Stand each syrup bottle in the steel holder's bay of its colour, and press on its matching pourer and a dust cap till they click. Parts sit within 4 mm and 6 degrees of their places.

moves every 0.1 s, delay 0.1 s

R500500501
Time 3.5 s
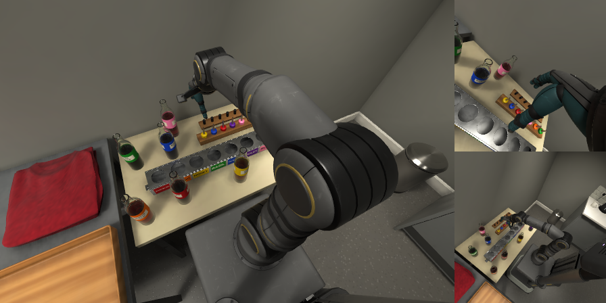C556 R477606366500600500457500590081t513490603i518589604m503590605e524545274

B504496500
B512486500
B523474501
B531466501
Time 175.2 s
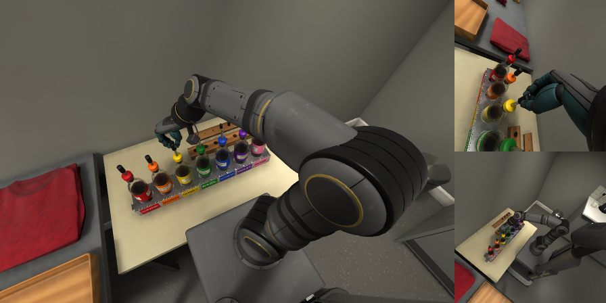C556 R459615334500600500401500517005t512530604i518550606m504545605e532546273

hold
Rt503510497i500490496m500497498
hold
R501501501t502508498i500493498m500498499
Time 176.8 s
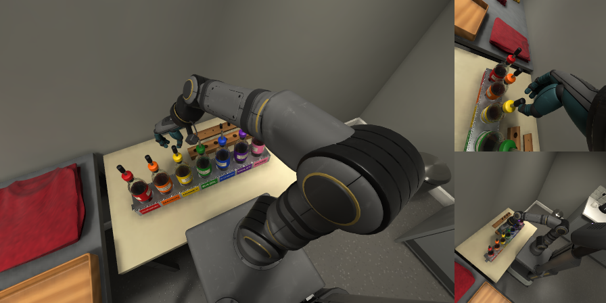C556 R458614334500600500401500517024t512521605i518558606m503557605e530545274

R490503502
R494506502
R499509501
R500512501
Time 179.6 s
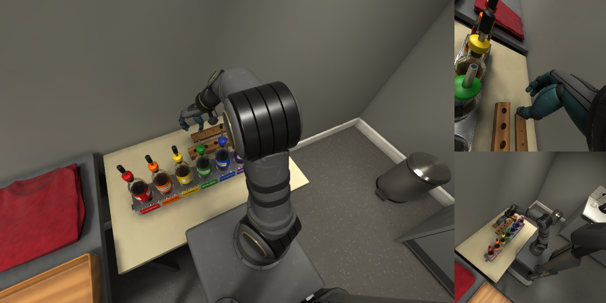C556 R471635368500600499402500521035t513515604i518563606m503563605e507551301

R524537547501502500500
R524536547501502500500
R524536547501502500500
R523536547501502500500
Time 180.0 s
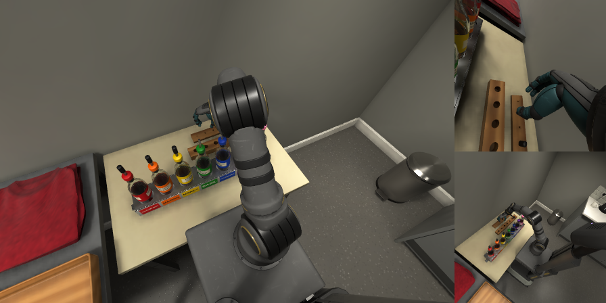C556 R479648385499600500403500523035t513515604i518563606m503563605e503563318

R523535545500502500500
R521533542
R518529537
R514525529501501500500
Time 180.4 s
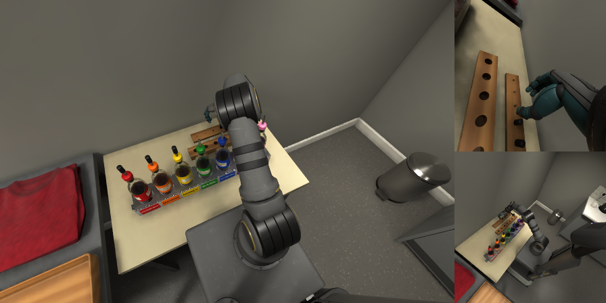C556 R487661401500600499403500525035t513515604i518563606m503563605e506578332

R509521519
R505516509
R501509503
hold
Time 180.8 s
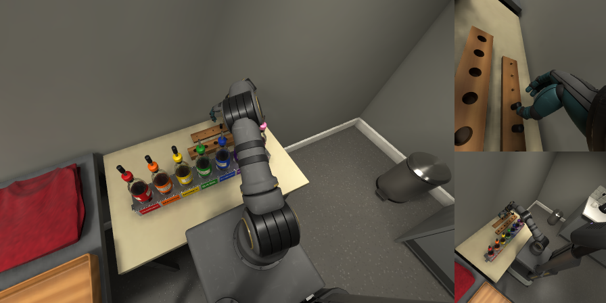C556 R491669408500600499403500525035t513515604i518563606m503563605e508586336

R500500500
hold
hold
R501505501t500505500i500495500m500496500
R502511502i500494500m500495500e498509503
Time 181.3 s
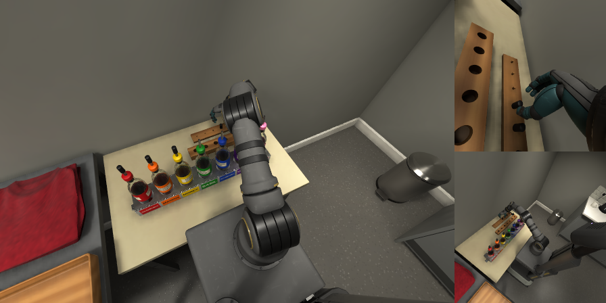C556 R491669408500600500403500525033t513516604i518562606m503562605e508586336

R502516502t500505500i500494500
R501515501t500504500i500494500m500495500
R501511500t500504500i500494500m500495500
R501507500t500504500i500494500m500495500
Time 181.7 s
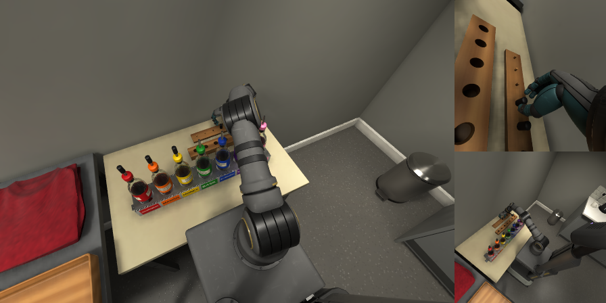C556 R491674408500600500403500525022t513521604i518555606m503557605e508589337

R500503500t500504500i500494500m500495500
Rt500504500i500494500m500495500
Rt500504500i500494500m500495500
Rt499500500m500495500
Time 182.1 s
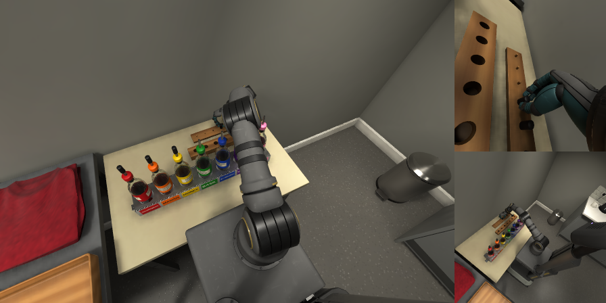C556 R491676408500600500403500526011t513525605i518548606m503550605e508590337

Rt500499500i500499499m500495500
Rm500495500
Rm500495500
Rt501506499i500494499m500500499
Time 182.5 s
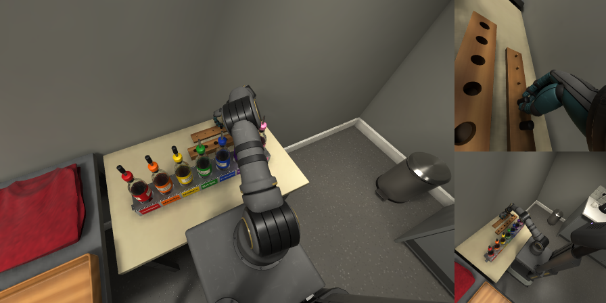C556 R491676408500600500403500525010t512524605i518547606m503545605e508590337

Rt501510498i499491498m500500499
R500499500t501511497i499491497m500500498
R500493500t501507499i499494498m500500499
R500485500t501505499m500501500
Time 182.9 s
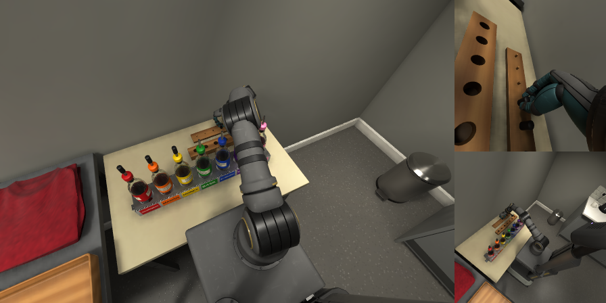C556 R491675408500600500403500525007t512526605i518546606m503545604e508590337

R501474499t502506498
R500465498t502505499
R499454491
R497448482500499500500
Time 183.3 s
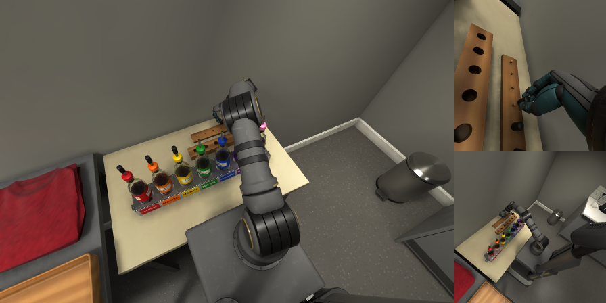C556 R491666408500600500403499525008t512525605i518546606m503545604e508585335

R494448469
R492452459500498500500t501507498m500499500e493452462
R490456451499498500500t501508498i500493498e494453456
R490458448499497500500t501509498i500492497
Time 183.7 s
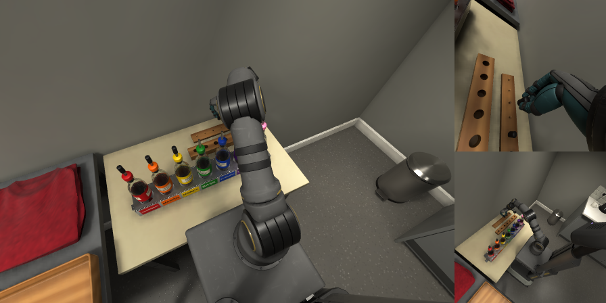C556 R488646394499600501403499524007t512526605i518546606m503545605e506565321

R489460447t502510497i499491496m500499499
R489461446499497500500t502511497i499491496m500498499
R489461446t503511497
R489460446499497500500
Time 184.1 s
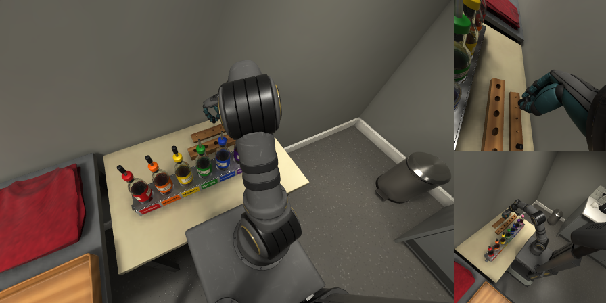C556 R484632375499600500402499521006t511526604i518545605m503545604e510551302

R489460447
R489461447499497500500
R490462449
R490464452
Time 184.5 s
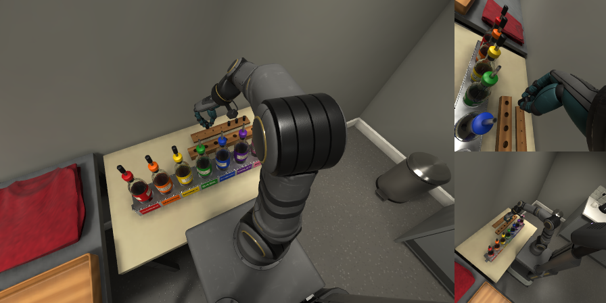C556 R481620358499600500402499519006t512527604i519545605m503545604e519546287

R491469458500499500500
R493476466
R496490478
R498502489
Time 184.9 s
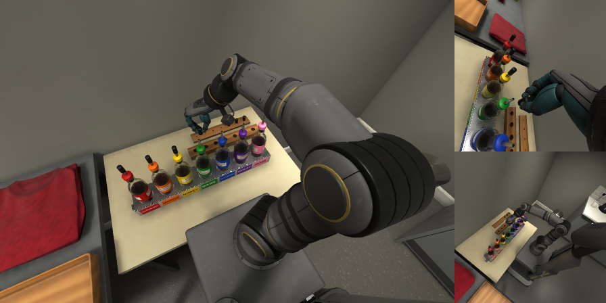C556 R478609344499600501402499518006t512527604i519545605m503545604e532546272

R499507497
R499505500499499500500t504507498i499493498m501499500
hold
R500500501i498492497
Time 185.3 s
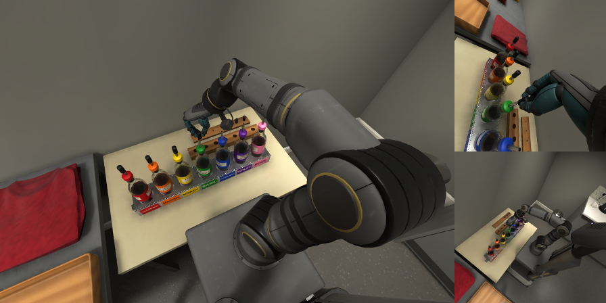C556 R477611342499600500401499517006t512526604i519545606m503545605e533546270

hold
R500500501
R498502501
R497504500
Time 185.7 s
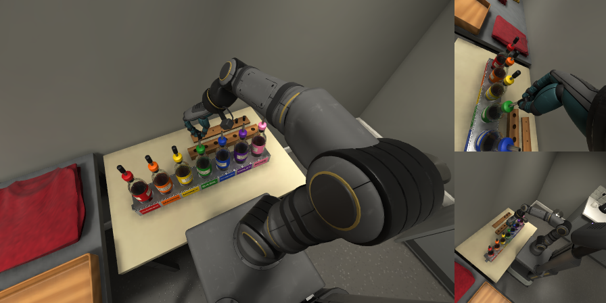C556 R477611342499600500401499517007t513526605i517545606m504544605e533546271

R497504500
R498504501
R499504501
R500505501
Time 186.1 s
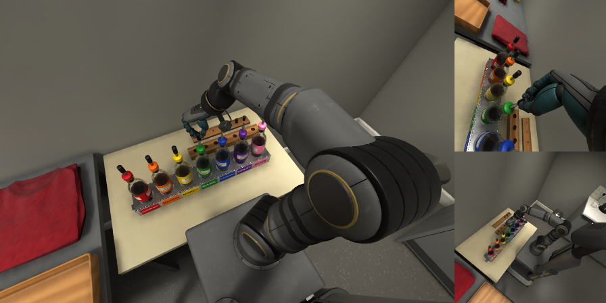C556 R476613342499600500401499517007t513526605i517545606m504544605e533546271

R500507501
R501507501
R500505501
Rt501508498i500493497
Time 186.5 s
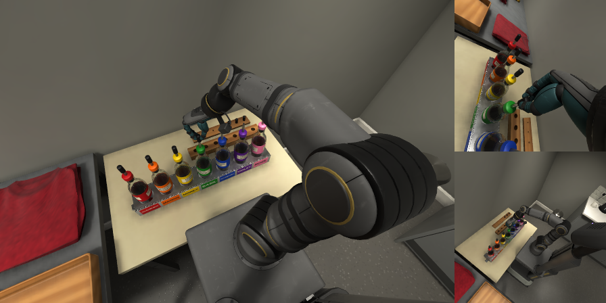C556 R476615342499600500401499517007t513526605i517545606m504544605e532546272

hold
hold
R501505501t501506498i499495498
R501510501t500502500i500498500
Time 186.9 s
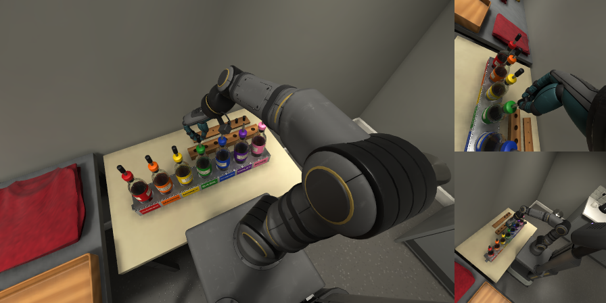C556 R476615342499600500401499517007t513526604i518545606m504544605e532546272

R500510501t500499500i500501500m500501500
Rt500499500i500501500m500502500
Rt500498500i500502500m500503500
R500498500t501498500i500502500m500503500
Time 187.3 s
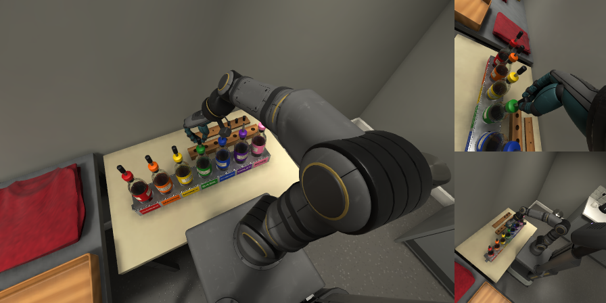C556 R476618342499600500401499517010t513524605i518547606m504546605e532546273

R500493500t500495500i500507499m500507500
R500489501t500495500i500511500m500510501
R498487502t500498500i500509500
R494489503t500501500
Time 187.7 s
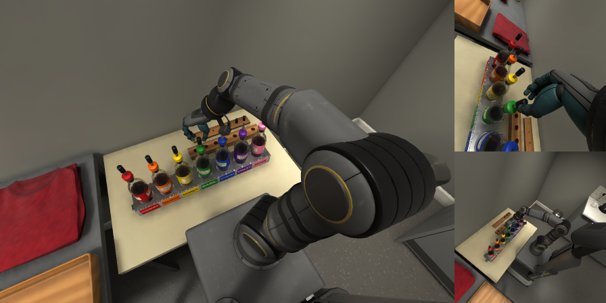C556 R476615342499600500401499517024t513519605i518556606m504556605e532546272

R490493503
R488498504
R491503503
R495507502
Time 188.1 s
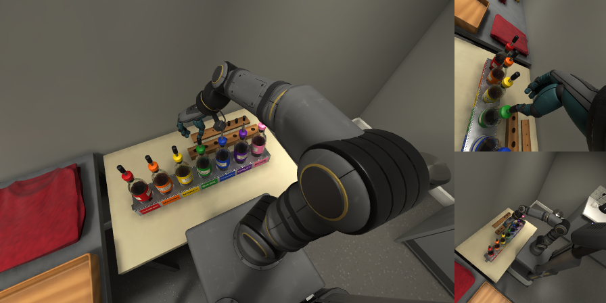C556 R473613343499600500401499517024t513521605i518558606m504557606e531546273

R499509501
R500511501
R500514501
R499515501t499499500
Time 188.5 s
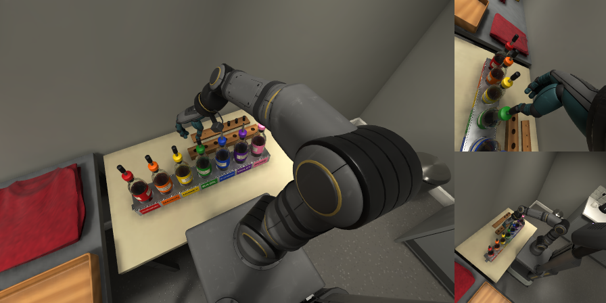C556 R472615343499600500401499517023t514522604i518558606m504557606e530545275

R499516501
R499516501t498498501
hold
Rt498496502
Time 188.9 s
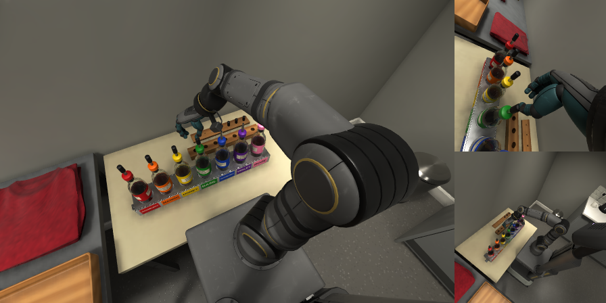C556 R472615344500600500401500517021t514524603i518558606m504557606e529545275

R499511501
R500507500t497495503
R500506500t497494503
R500506500
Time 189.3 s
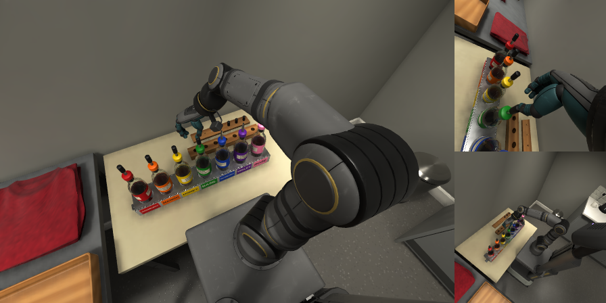C556 R472615343500600500401500517023t513522604i518558606m504557606e529545275

Rt497496501
R500507501500500501500
hold
hold
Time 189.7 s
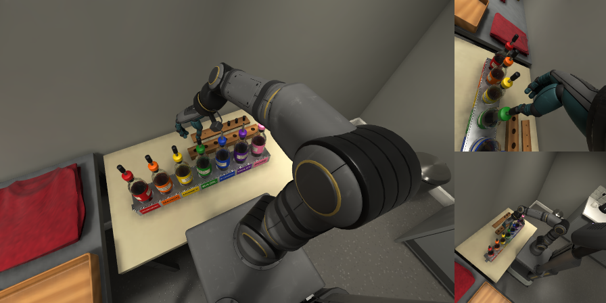C556 R472614343500600500402500517025t512520605i518558606m504557606e530545274

hold
R501497502t498496500i500501500m500502500
R502487504500500501500t498491500i500505500m500506500
R506484515500501501500t499491500
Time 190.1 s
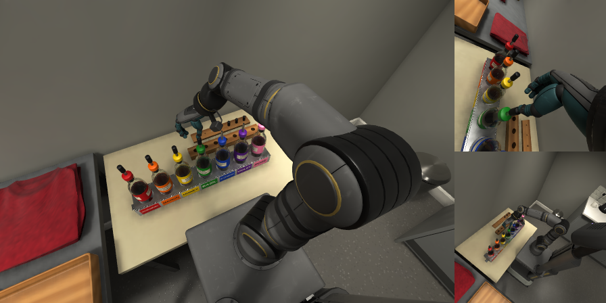C556 R472613343500600500401500517030t511517605i518559606m504559606e530545274

R511490526500502501500t501497500
R515509538500503501500t502502500
R517526544500504500500
R519537546500505500500t501502499
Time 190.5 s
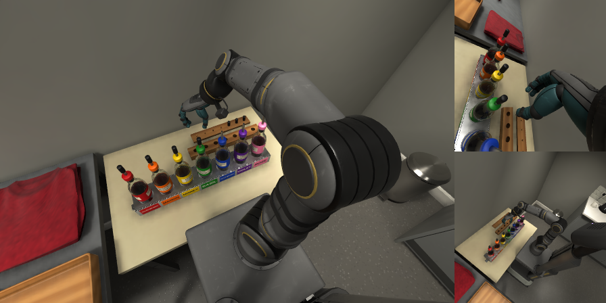C556 R476614354499600499402499520036t512514605i518563606m504563606e524545281

R519541546501505500500
R519541546501506500500
R519541546501506500500
R519541547500506500500
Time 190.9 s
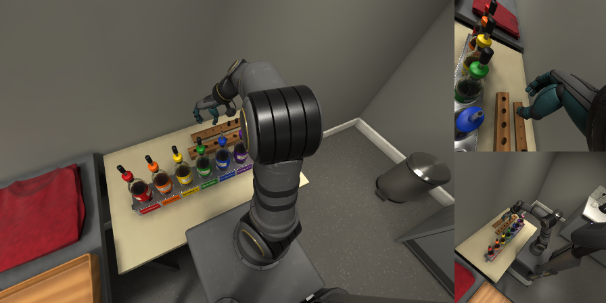C556 R483628371499600500404499527035t512515604i518563606m504563606e512549296

R519541547500506500500
R518541546500506500500
R518541546501506500500
R518541546501506500500
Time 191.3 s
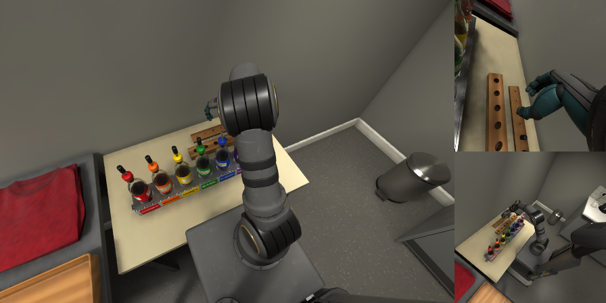C556 R490643387499600499406500534035t512515604i518563606m504563606e507559314

R518541546501506500500
R517539544501505500500
R516537542501505500500
R515533538e506542530
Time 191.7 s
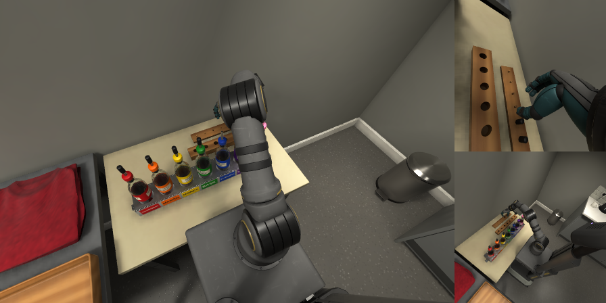C556 R496658403499600500408500539035t512515604i518563606m504563606e508573329

R512529532500503500500
R508524521
R504519512
R501512504
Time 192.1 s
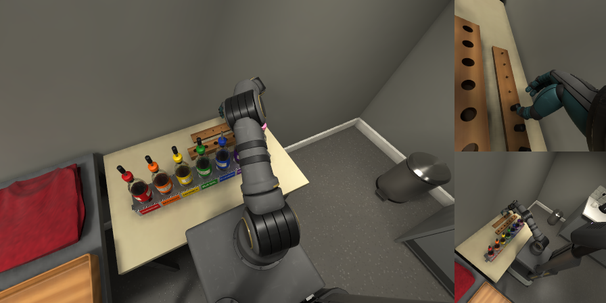C556 R500667412499600499409500542035t512515604i518563606m504563606e510585336

hold
hold
hold
R501505501t500502500i500496499m500497499
R502512501t500505500i500493499m500494499
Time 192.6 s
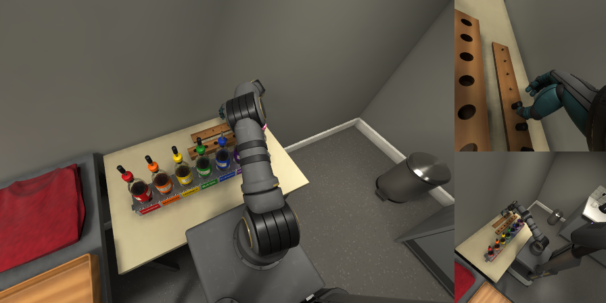C556 R500669412499600500409500542035t512515604i518563606m504563606e510587337

R503517501i500494500m500495500
R502516501t500504500i500496500m500496500
R501512501t500504500i500496500m500496500
R501508500t500504500i500495500m500495500
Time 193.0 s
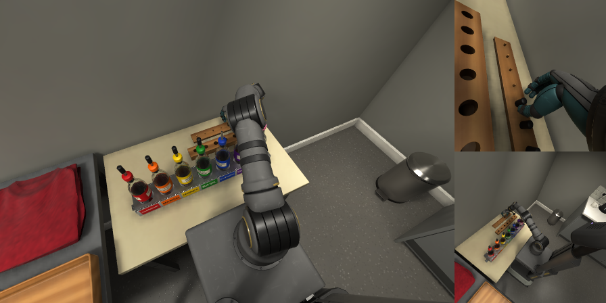C556 R501674412500600499409500542024t512520604i518556605m504557605e511590338

Rt500504500m500496500
Rt500504500i500495500m500495500
R500500500t500504500i500495500m500495500
Rt500504500i500495500m500495500
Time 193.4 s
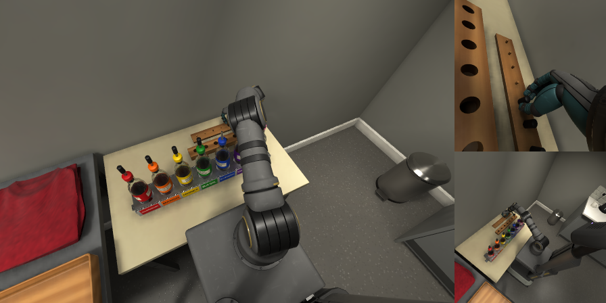C556 R501676412499600500409500542013t513525604i518550605m504551605e511591338

Rt500504500i500495500m500495500
Rt500499500i499500500m500495500
Rt500501500i499499500m500499500
Rt501506498i499496498m500500499
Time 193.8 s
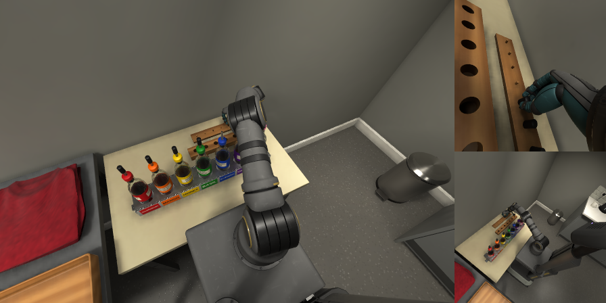C556 R501676413499600500409500542009t512525605i518548606m504546606e511591338

Rt501511497i500493498m500499499
R500499500
R500493500t501508498m500498499
R500486500
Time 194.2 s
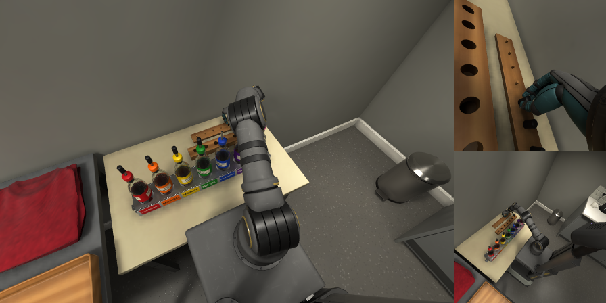C556 R501676413499600500409500542007t512528604i518547606m504547605e511591338

R500476498m500497498
R500468495
R499463483t501508498
R497460470500499500500i499493497m500498499e490457475
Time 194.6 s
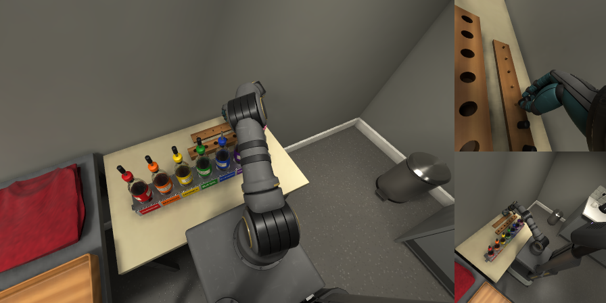C556 R501667411499600500409500542006t512528604i518547606m504547605e510583335

R496458460t501509497e490451467
R495457455500498500500t502511497i499493497e493452461
R496456454m500497499e498454457
R496456453499497500500e502457454
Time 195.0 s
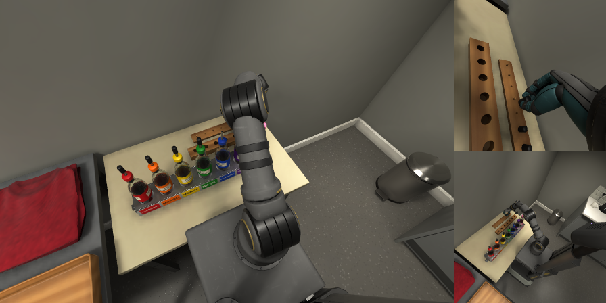C556 R499654400499600501409499541006t512528604i518546605m504547605e508569326

R496456453i499492497
R496456453499497500500
R496456453
R496455453499497500500
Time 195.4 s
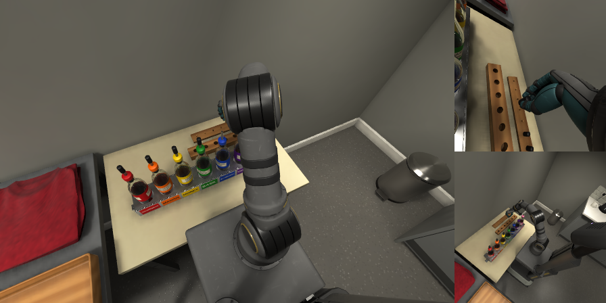C556 R498638383499600501408499539006t512528604i518547605m503547605e510554308

R496455453
R496456454499497500500
R496458456
R497461460
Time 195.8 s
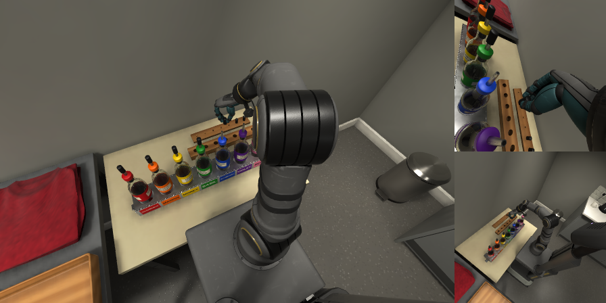C556 R496623366499600500407499536006t512528604i518547605m503547605e520546288

R497466465499499500500
R498474471
R499489482
R499502491
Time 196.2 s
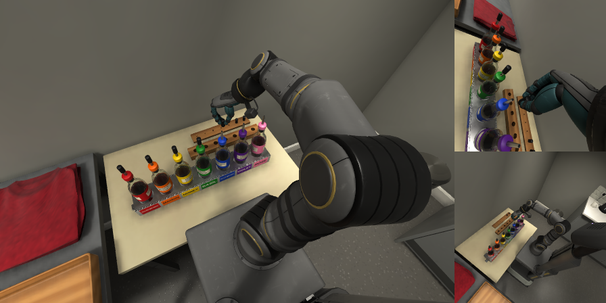C556 R495609352499600500406499534006t512528604i518547605m503547605e533546270

R499507498
hold
hold
hold
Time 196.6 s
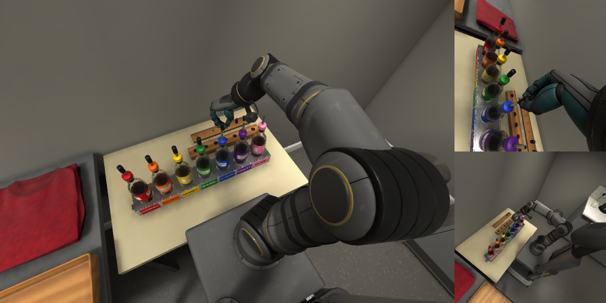C556 R495611350499600500406499534006t512528604i518547605m503547605e533546270

hold
hold
hold
R500500502
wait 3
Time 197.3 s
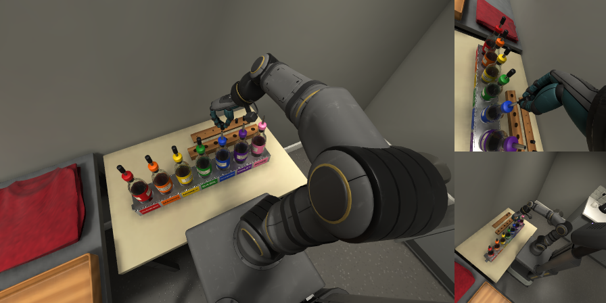C556 R495611351499600500406499534006t512528604i518547605m503547605e533546270

R499502500
R498504500
R498505500
R499504501
R500504501
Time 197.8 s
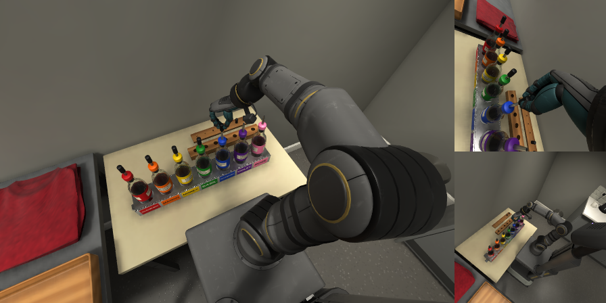C556 R494612350499600500406499534006t512528604i518547605m503547605e533546270

R500505501
R500507500
R500507500
R500505501
